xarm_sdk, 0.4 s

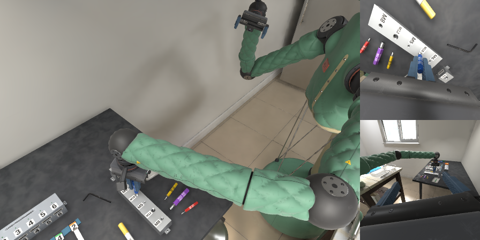R 513 -54 365, 23 97 -7, 95 -21 22, 110. L 876 583 83, 0 0 -100, 98 -18 0, 11. Camera 661 1010 798, 11 -73 -68, -99 -14 -1
right.set_servo_cartesian([512.8, -54.5, 365.3, 108.0, -76.5, 149.3])
right.set_gripper_position(850)
left.set_servo_cartesian([876.3, 583.4, 82.6, -179.9, -0.1, 79.3])
left.set_gripper_position(88)

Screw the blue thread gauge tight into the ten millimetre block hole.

right.set_servo_cartesian([512.8, -54.8, 365.0, 107.7, -76.5, 149.6])
left.set_servo_cartesian([876.0, 582.9, 82.2, -179.8, 0.0, 27.5])
left.set_gripper_position(65)
